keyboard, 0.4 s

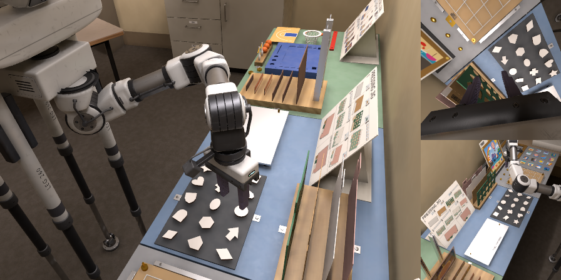R 11 535 459, 4 100 -2, -68 4 73, 47. Base. Camera 786, -5 63 78, 100 8 0

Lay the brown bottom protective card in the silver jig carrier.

> d96 r1 s17 k1 q19 j1 x12
